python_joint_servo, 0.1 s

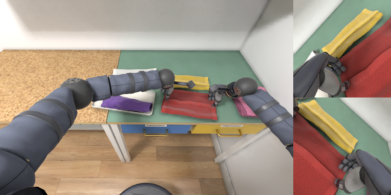R joints 34 45 -39 92 -138 65 -154, 584 -292 819, -9 2 -100, 99 8 -9, 27, tips 15 26 124, 21 68 125, 4 68 125, -12 70 121, -28 72 109. L joints 68 6 -89 70 41 -64 65, 603 -65 819, -9 -1 -100, -98 17 9, 27, tips 15 -26 124, 21 -68 125, 4 -68 125, -12 -70 121, -28 -72 109. Torso joints 697. Base. Head 5 52. Camera 124 7 1402, 61 5 -79, 9 -100 0
right.servo_j([0.594, 0.789, -0.679, 1.605, -2.403, 1.141, -2.684])
right.gripper.move(0.027)
right.move_thumb(0.015, 0.026, 0.124)
right.move_index(0.021, 0.068, 0.125)
right.move_middle(0.004, 0.068, 0.125)
right.move_ring(-0.012, 0.070, 0.121)
right.move_little(-0.028, 0.072, 0.109)
left.servo_j([1.187, 0.103, -1.552, 1.220, 0.723, -1.119, 1.131])
left.gripper.move(0.027)
left.move_thumb(0.015, -0.026, 0.124)
left.move_index(0.021, -0.068, 0.125)
left.move_middle(0.004, -0.068, 0.125)
left.move_ring(-0.012, -0.070, 0.121)
left.move_little(-0.028, -0.072, 0.109)
torso.move(0.697)
base.move(0.000, 0.000, 0.000)
head.move(0.086, 0.906)

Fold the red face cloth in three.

right.servo_j([0.580, 0.793, -0.677, 1.609, -2.414, 1.112, -2.683])
right.gripper.move(0.051)
right.move_thumb(0.016, 0.013, 0.124)
right.move_index(0.021, 0.080, 0.125)
right.move_middle(0.004, 0.080, 0.126)
right.move_ring(-0.012, 0.077, 0.121)
right.move_little(-0.028, 0.079, 0.109)
left.servo_j([1.181, 0.104, -1.555, 1.226, 0.709, -1.123, 1.149])
left.gripper.move(0.051)
left.move_thumb(0.015, -0.013, 0.124)
left.move_index(0.021, -0.080, 0.125)
left.move_middle(0.004, -0.081, 0.125)
left.move_ring(-0.012, -0.076, 0.121)
left.move_little(-0.028, -0.078, 0.109)
